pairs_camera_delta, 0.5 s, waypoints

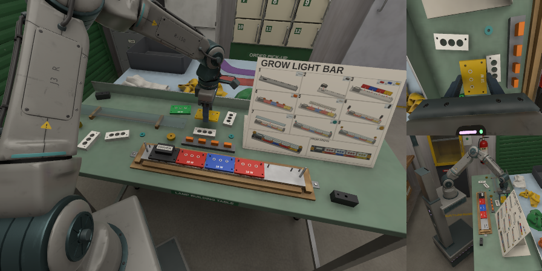R 17 -83 725, -1 70 71, -23 69 -68, 55. Base. Camera 509, 1 -71 -71

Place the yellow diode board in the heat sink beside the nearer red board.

position x=+85 y=+104 z=-132 rotation rx=-0.3 ry=-0.1 rz=-0.2 grip=-10 | base forward=+0 left=+0 turn_left=+0.0
